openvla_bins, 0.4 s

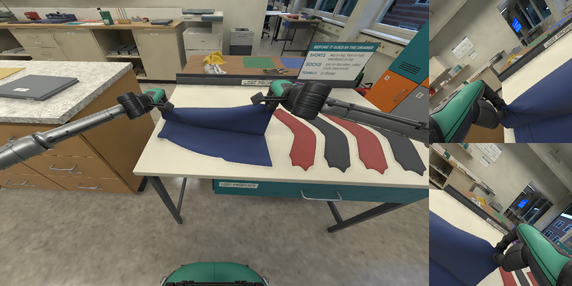R 195 -137 512, 3 26 97, 6 -96 26, 0, tips 17 35 125, 21 49 125, 8 50 126, -12 47 122, -28 49 109. L -215 -157 631, 3 26 97, -6 97 -25, 1, tips 16 -35 125, 22 -51 126, 6 -50 126, -12 -47 122, -28 -49 109. Base. Head 0 35. Camera 1233, 0 -68 -73

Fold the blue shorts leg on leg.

131 86 131 118 126 126 0 128 128 128 128 128 128 128 128 128 128 128 128 128 128 128 129 107 130 120 129 128 0 128 128 128 128 128 128 128 128 128 128 128 128 128 128 128 128 128 128 128 128
